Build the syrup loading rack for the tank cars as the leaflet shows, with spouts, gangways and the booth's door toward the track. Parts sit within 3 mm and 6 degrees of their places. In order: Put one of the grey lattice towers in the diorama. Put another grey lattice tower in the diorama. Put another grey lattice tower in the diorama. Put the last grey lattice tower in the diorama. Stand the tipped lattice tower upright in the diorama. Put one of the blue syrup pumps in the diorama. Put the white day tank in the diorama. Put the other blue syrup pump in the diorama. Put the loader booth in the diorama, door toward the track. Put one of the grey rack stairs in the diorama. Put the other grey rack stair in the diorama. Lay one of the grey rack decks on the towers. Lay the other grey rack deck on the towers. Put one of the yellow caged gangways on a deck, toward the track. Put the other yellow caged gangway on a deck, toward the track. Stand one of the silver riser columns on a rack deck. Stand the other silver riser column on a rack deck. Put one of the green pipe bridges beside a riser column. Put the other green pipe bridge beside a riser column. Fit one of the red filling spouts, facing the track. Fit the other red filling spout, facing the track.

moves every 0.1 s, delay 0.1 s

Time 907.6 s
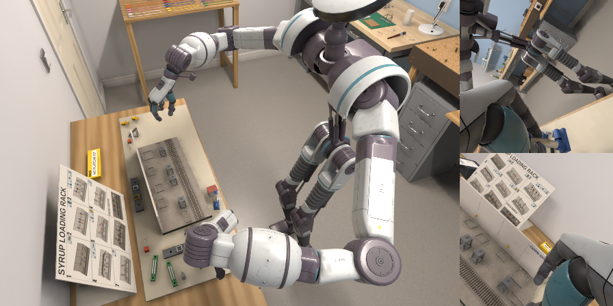C547 R428721510500600500420500440018t521531653i523585655m509555593e501692624 L482734381468585541431508428000t521458654i524431656m509445579e586698332

L460495537502468505500e506507502
L460498537501468506500e504508503
L459499538501467507500e500510505
L459502539500467506500
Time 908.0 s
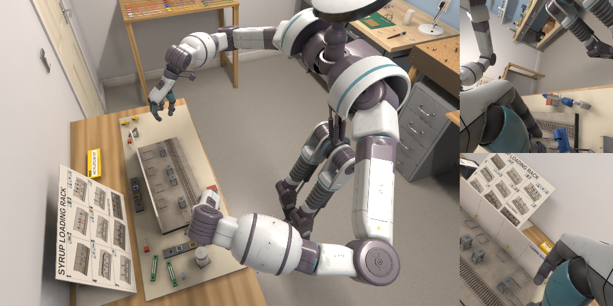C547 R428721510500600500420500440018t521531653i523585655m509555593e501692624 L466731395450583524466506406000t521458654i524431656m509445579e587700333

L459502539500468506500
L460502537499469507500
L462504536498471506500
L465505534498474506500
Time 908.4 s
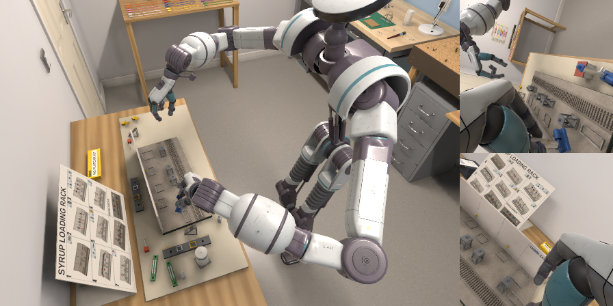C547 R428721510500600500420500440018t521531653i523585655m509555593e501692624 L449732409440580498509504401000t521458654i524431656m509445579e581705337

L467505531498476505500
L471509526498478504500
L475513523498481504500
L482518517498486503500
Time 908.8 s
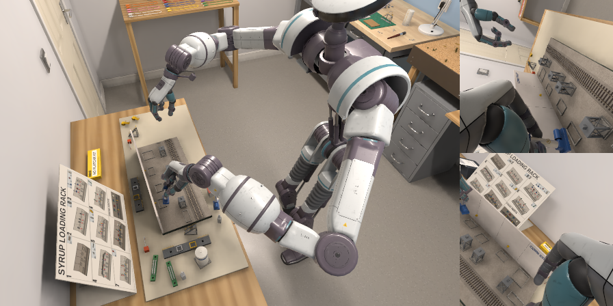C547 R428721510500600500420500440018t521531653i523585655m509555593e501692624 L436734421440577476541503409000t521458654i524431656m509445579e568716348

L490522510498491502500
L496519503
L500512501
hold
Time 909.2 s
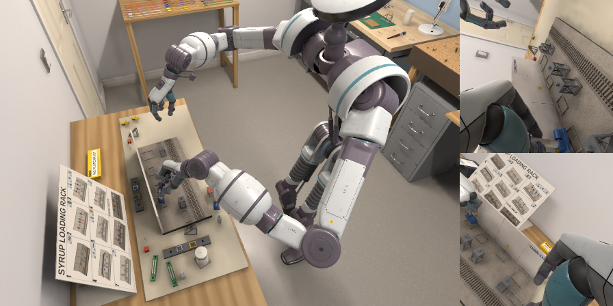C547 R428721510500600500420500440018t521531653i523585655m509555593e501692624 L431742425443575466553503416000t521458654i524431656m509445579e564725357

hold
hold
L499502500500498501500
L499503500499497502500
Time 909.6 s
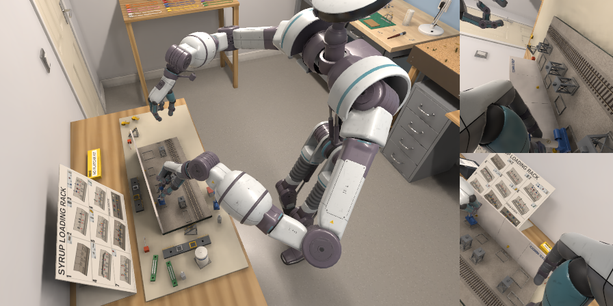C547 R428721510500600500420500440018t521531653i523585655m509555593e501692624 L431743425442574466553503416000t521458654i524431656m509445579e564725357

L499506500
L500507500
L500507500
L501505501
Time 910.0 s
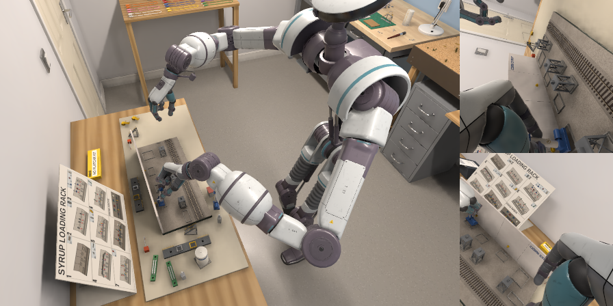C547 R428721510500600500420500440018t521531653i523585655m509555593e501692624 L431745425442573464556503417000t521458654i524431656m509445579e565727359

L501502501
L502500502
L502499503
L501500504501500499500
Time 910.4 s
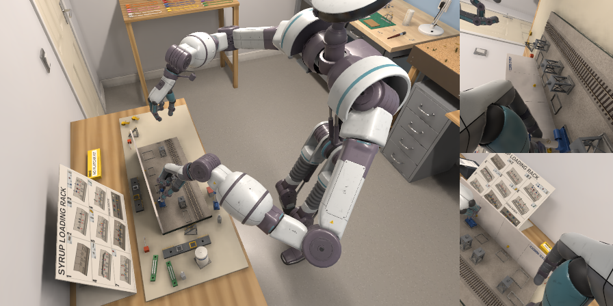C547 R428721510500600500420500440018t521531653i523585655m509555593e501692624 L431746425442573464556503417000t521458654i524431656m509445579e566728359

L498501500506500496500
L494500494510500493500
L492500489513500490500
L492501488513500490500t503491498m500499499
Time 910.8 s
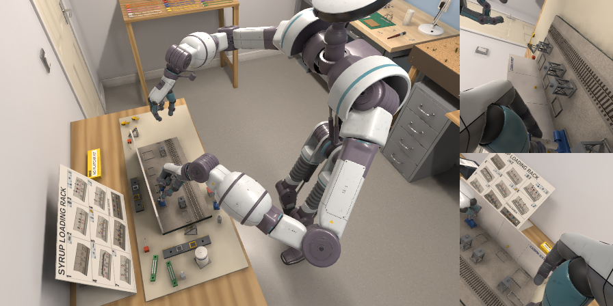C547 R428721510500600500420500440018t521531653i523585655m509555593e501692624 L431746426446578469556506417000t521458654i524431656m509445579e565727359

L494501492509500494500
hold
hold
hold
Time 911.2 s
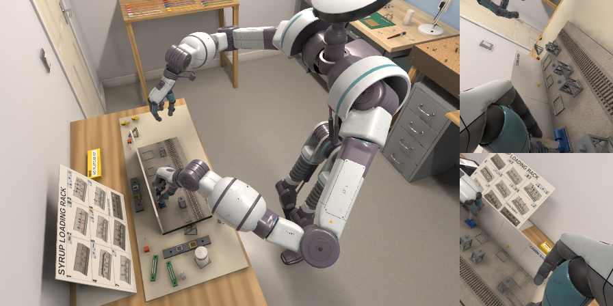C547 R428721510500600500420500440018t521531653i523585655m509555593e501692624 L429747423453586479557511418000t522458654i524431656m509444578e563724357

hold
Lt501496499i500504499
Lt500501500i500501500
Li500499500
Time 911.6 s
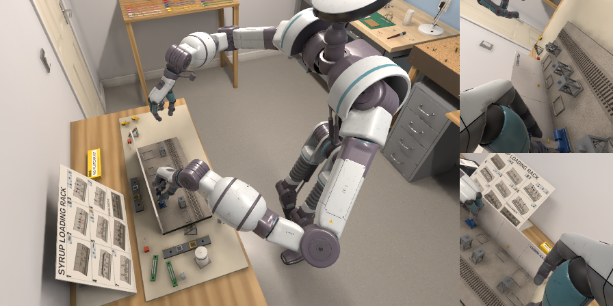C547 R428721510500600500420500440018t521531653i523585655m509555593e501692624 L429747423453586479557511418000t522458654i524430656m509444578e563724357

hold
Lt500501500i500499500
Li500499500
Lt500505499i499495499m500500501
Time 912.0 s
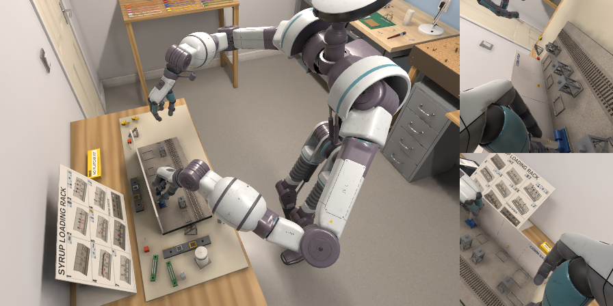C547 R428721510500600500420500440018t521531653i523585655m509555593e501692624 L429747423453586479557511418003t521460654i524429656m509444578e563724357

Lt501507499i499490499m500500502
Lt500505500i499492500m500502509
Lt500501500m500501506
Lt500498500m500501509
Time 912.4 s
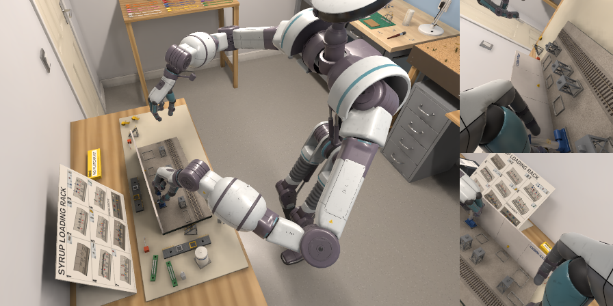C547 R428721510500600500420500440018t521531653i523585655m509555593e501692624 L429747423453586479557511418012t522466653i523421655m509445582e563724357

Lm500500506
Li500501499m500500506
hold
L500496500
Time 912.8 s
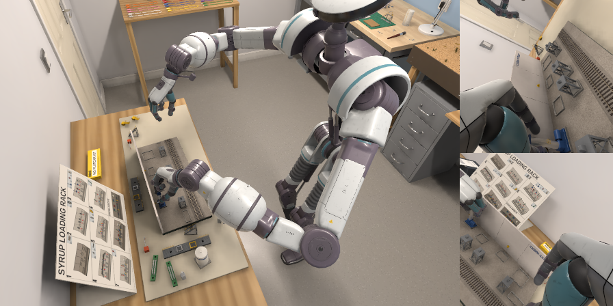C547 R428721510500600500420500440018t521531653i523585655m509555593e501692624 L429747423453586479557511418010t522464653i523420655m509446591e563724357

L500487500
L500477500m500500501
L500469500
L500467500
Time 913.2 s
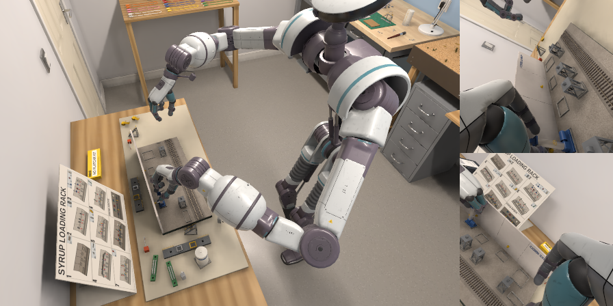C547 R428721510500600500420500440018t521531653i523585655m509555593e501692624 L429742423453586479557511418010t522464653i523421655m509446592e562722356

L500468499
L500476500
L500487500
hold
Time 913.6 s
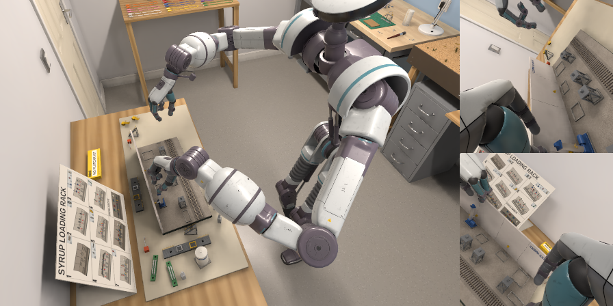C547 R428721510500600500420500440018t521531653i523585655m509555593e501692624 L429730423453586479557511418010t522464653i523421655m509446593e558718355

hold
hold
Lt500501501i500497501m500500501
Lt499511503i500486503m499501512
Lt499529503i499469503m498484540
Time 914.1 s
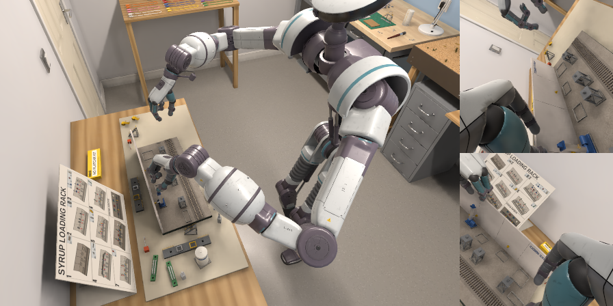C547 R428721510500600500420500440018t521531653i523585655m509555593e501692624 L429729423453586479557511418012t521465654i523419655m509446594e558717355

Lt500538500i504462500m496449556
Lt501537496i505467496m498434545
Lt501523495i507480496m499449519
Lm500474502
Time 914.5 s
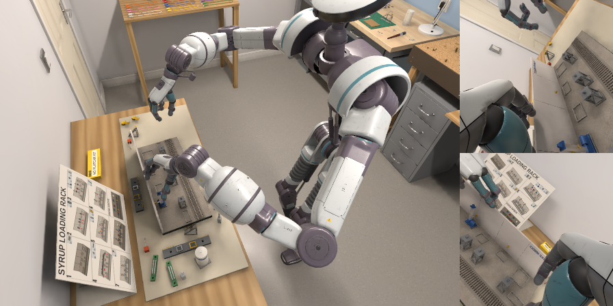C547 R428721510500600500420500440018t521531653i523585655m509555593e501692624 L429729423453586479557511418103t521507654i527376655m505391655e558717355

Li502497499m500485499
hold
hold
hold
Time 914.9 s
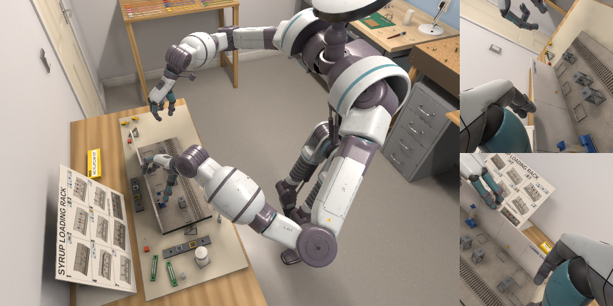C547 R428721510500600500420500440018t521531653i523585655m509555593e501692624 L429729423453586479557511418119t522513652i530373654m505370654e558717355

hold
R498500509500495500500 L503495495501500499500t500492501i500501500m500503500
R496500519500490500500 L506490490501500497500t500489501i500504500m500506500
R494499530500485500500 L511491481502500496500t500487501i500507500m500509500
R494499536500482500500 L516499475503501494500t500489500i500506498m500510500
